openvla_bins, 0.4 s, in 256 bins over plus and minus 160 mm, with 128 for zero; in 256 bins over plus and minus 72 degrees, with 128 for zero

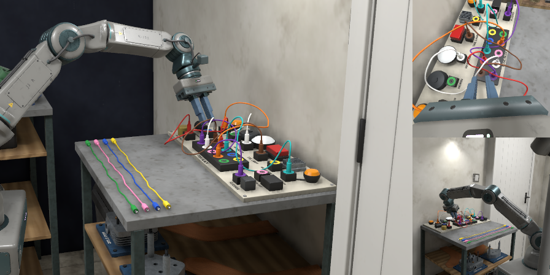R 2 -52 1918, 36 91 -18, -76 17 -63, 18. Base. Camera 606, 2 -96 -29

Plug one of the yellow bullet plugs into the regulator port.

93 72 95 133 116 129 43 128 128 128
